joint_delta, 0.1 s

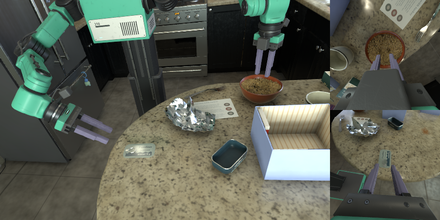R joints 62 26 -68 75 106 -62 118, 522 41 80, -7 76 -64, 100 9 0, 36. L joints 36 127 -67 114 110 -58 -51, 231 549 112, 0 0 -100, -64 -77 0, 26. Torso joints 865. Camera 938 343 502, -77 -19 -61, -14 98 -13

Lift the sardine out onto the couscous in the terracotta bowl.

R500499500499500500500500 L520531542498535437484500
